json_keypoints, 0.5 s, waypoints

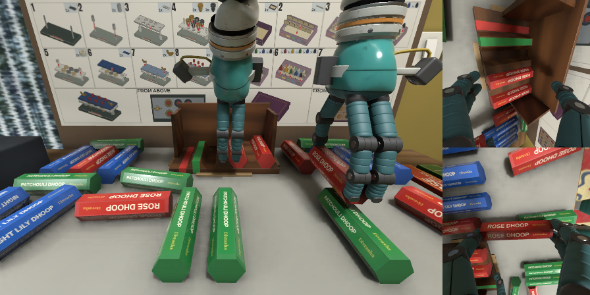R 440 -159 79, 0 0 -100, -100 7 0, 110, tips 0 -64 146, 12 63 147, -12 63 148. L 560 -18 100, 55 -3 -84, 84 -6 55, 120, tips 0 69 146, 12 -68 147, -12 -68 147. Base. Head 0 21. Camera 194 0 193, 94 0 -35, 0 -100 0
{"right": {"points": [440.2, -158.7, 199.0, 505.2, -163.4, 79.2, 375.7, -154.5, 78.8], "thumb": [0.0, -63.6, 146.4], "index": [11.5, 63.4, 147.3], "middle": [-11.5, 63.3, 147.5]}, "left": {"points": [494.6, -15.2, 200.3, 618.4, -22.3, 138.0, 501.8, -14.1, 61.7], "thumb": [0.0, 69.0, 145.5], "index": [11.5, -67.8, 146.7], "middle": [-11.5, -67.7, 146.7]}, "base": [0.0, 0.0, 0.000], "head": [0.001, 0.361]}

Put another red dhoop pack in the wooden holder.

{"right": {"points": [530.9, -22.0, 217.6, 589.7, -23.8, 98.1, 473.9, -21.7, 97.2], "thumb": [0.0, -53.1, 148.1], "index": [11.5, 55.0, 149.0], "middle": [-11.5, 56.0, 149.2]}, "left": {"points": [478.1, 105.2, 215.1, 569.6, 49.6, 127.0, 468.3, 132.0, 79.4], "thumb": [0.0, 68.6, 145.6], "index": [11.5, -67.2, 146.9], "middle": [-11.5, -67.1, 146.9]}, "base": [-0.2, 0.0, 0.000], "head": [0.000, 0.358]}
